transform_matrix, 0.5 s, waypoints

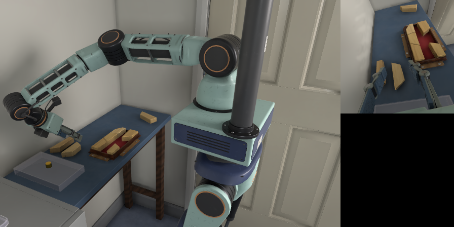R 586 116 89, 10 -68 -73, -99 -17 1, 64. Base. Camera -212 723 625, 44 -79 -42, -87 -50 2
matrix: 0.131 -0.986 0.104 0.586 -0.714 -0.167 -0.680 0.116 0.688 0.015 -0.726 0.089; gripper: 0.064
base: 0.000 0.000 0.000

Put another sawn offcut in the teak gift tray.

matrix: 0.131 -0.985 0.117 0.594 -0.714 -0.175 -0.678 0.120 0.688 0.006 -0.726 0.082
